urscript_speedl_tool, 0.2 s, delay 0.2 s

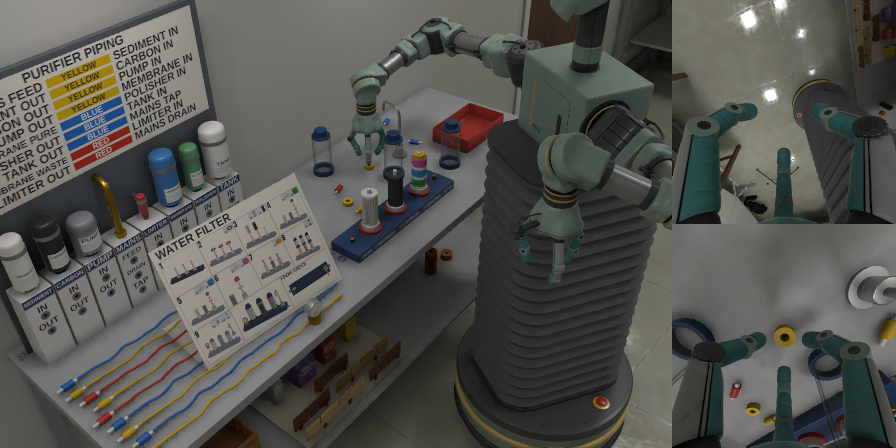R 28 1165 1884, 0 100 0, 87 0 -49, 47, tips 0 -31 146, 28 16 146, -27 16 146. L 349 895 1020, -1 100 0, -84 -1 55, 69, tips 0 43 147, 37 -21 147, -37 -21 147. Base. Camera 2017, -4 60 80, 100 6 0

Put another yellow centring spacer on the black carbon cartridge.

speedl(in_tool([-0.002, 0.000, 0.051, 0.01, 0.00, 0.00]), a=5) # right
rq_move(169) # right
set_thumb([0.000, 0.000, 0.000]) # right
set_index([0.000, 0.000, 0.000]) # right
set_middle([0.000, 0.000, 0.000]) # right
speedl(in_tool([0.000, 0.000, 0.000, 0.00, 0.00, 0.00]), a=5) # left
rq_move(130) # left
set_thumb([0.000, 0.000, 0.000]) # left
set_index([0.000, 0.000, 0.000]) # left
set_middle([0.000, 0.000, 0.000]) # left
set_base([0.000, 0.000, 0.00])
